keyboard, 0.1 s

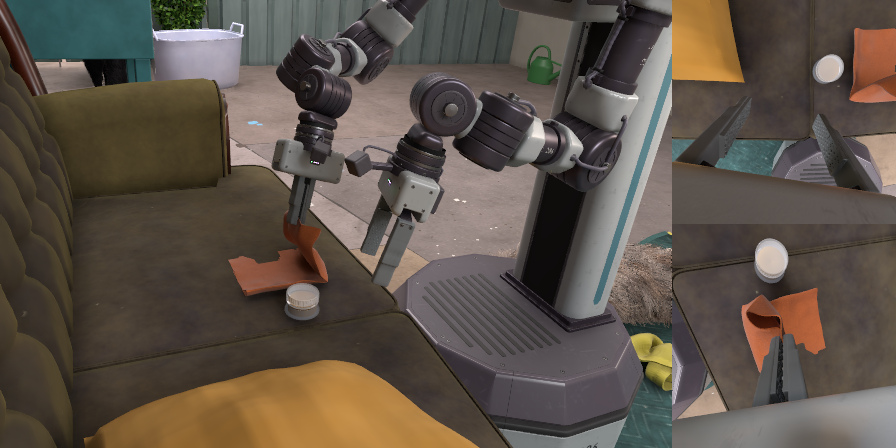R -41 427 846, -16 91 -38, -88 -30 -36, 3. L 79 383 671, -28 96 -10, -10 8 99, 83. Camera 926, 3 44 90, 100 -7 0

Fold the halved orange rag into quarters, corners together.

R> a2 f1 s1 l1 x3
